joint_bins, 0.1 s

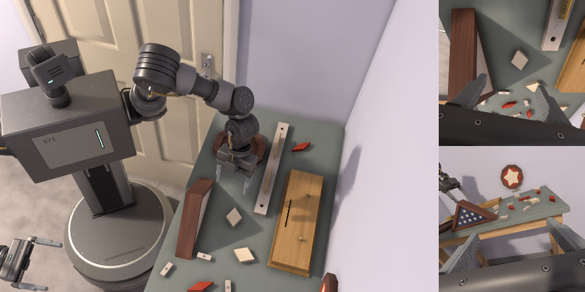R joints 26 48 -17 135 -40 -5 -99, 470 -138 104, 46 89 -7, 88 -47 -11, 110. L joints 151 -2 120 122 54 32 109, 419 426 153, 24 -19 -95, 75 66 5, 80. Torso joints 610. Base. Camera 1008 168 1232, -55 20 -81, 34 94 0

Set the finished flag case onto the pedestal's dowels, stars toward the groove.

128 128 128 128 128 128 128 255 133 119 127 141 134 124 140 186 128 128 128 128
